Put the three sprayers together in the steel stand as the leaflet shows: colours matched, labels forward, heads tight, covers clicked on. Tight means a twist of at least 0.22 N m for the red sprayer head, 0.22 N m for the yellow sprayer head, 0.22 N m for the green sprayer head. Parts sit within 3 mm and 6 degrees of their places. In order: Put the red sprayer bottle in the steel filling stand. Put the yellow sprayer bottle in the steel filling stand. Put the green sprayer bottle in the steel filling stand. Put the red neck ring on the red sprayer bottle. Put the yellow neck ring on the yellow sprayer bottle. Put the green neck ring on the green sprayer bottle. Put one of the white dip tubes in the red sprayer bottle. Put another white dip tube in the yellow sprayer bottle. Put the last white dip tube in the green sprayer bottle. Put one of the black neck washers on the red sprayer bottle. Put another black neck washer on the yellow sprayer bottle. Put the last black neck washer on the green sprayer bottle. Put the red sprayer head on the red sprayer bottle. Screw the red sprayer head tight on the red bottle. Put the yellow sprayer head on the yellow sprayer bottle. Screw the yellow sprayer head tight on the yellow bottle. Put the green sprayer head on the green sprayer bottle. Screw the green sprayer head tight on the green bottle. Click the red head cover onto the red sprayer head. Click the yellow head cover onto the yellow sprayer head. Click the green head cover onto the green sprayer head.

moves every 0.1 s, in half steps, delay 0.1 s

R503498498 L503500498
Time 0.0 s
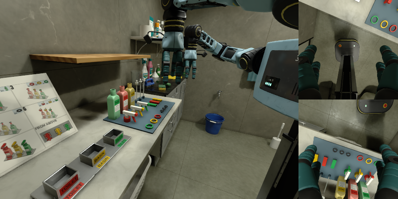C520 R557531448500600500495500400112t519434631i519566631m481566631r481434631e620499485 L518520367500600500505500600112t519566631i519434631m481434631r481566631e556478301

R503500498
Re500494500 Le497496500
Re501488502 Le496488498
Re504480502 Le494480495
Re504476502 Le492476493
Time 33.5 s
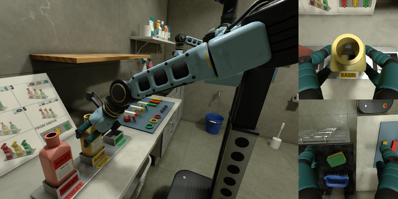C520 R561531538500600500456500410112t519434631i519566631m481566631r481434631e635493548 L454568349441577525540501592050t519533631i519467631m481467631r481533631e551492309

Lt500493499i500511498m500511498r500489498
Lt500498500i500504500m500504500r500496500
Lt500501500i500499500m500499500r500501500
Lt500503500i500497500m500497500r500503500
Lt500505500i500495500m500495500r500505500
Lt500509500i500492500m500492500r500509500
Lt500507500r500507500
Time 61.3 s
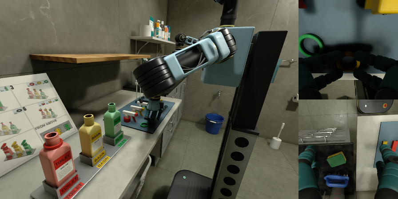C520 R561531539500600500456500410112t519434631i519566631m481566631r481434631e635493548 L509591417500600500541500591016t519516608i519484608m481483609r481517609e504518343

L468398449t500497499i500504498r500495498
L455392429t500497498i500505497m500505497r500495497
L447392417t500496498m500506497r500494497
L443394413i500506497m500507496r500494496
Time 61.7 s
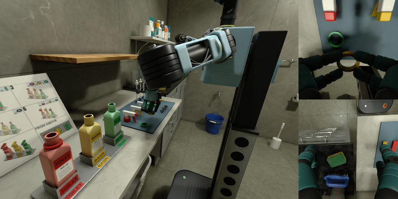C520 R561531539500600500456500410112t519434631i519566631m481566631r481434631e635493548 L504575410500600500541500591016t519516608i519484608m481483609r481517609e507510335

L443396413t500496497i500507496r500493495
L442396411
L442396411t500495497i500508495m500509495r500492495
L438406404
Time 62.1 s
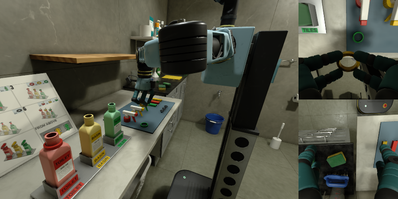C520 R561531539500600500456500410112t519434631i519566631m481566631r481434631e635493548 L495559396500600500541500591015t519516608i519484608m481483609r481516609e517500324

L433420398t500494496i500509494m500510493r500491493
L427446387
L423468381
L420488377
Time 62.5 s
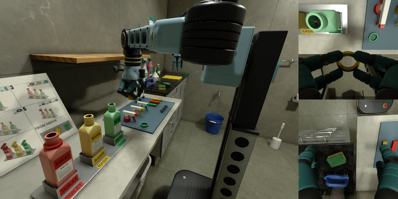C520 R561531539500600500456500410112t519434631i519566631m481566631r481434631e635493548 L484547379500600501541499591015t519515608i519484608m481483609r481516608e526494317

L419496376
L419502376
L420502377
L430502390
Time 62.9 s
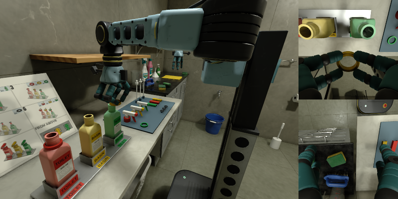C520 R561531538500600500456500410112t519434631i519566631m481566631r481434631e635493548 L470546360501600501541499591015t519515608i519484608m481483609r481516608e532492314

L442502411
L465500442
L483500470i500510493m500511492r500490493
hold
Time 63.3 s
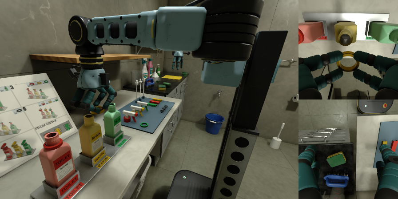C520 R561531538500600500456500410112t519434631i519566631m481566631r481434631e635493548 L461546346501600501541499591016t519516608i519484608m481483609r481516608e531492315

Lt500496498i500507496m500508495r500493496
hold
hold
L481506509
